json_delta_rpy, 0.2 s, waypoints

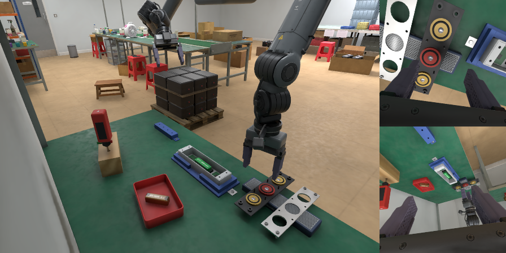R 304 54 313, 11 64 -76, -98 18 0, 94. L 269 591 102, 0 0 -100, 36 -93 0, 78. Base. Camera 685 951 515, -41 -78 -47, -88 47 -2

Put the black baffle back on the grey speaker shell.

{"right": {"position": {"x": -0.1, "y": -0.1, "z": -0.2}}, "left": {"position": {"x": -11.4, "y": 22.0, "z": 1.7}, "rotation": {"roll": 0.0, "pitch": 0.0, "yaw": -10.1}}, "base": {"forward": -0.1, "left": 0.1, "turn_left": 0.0}}
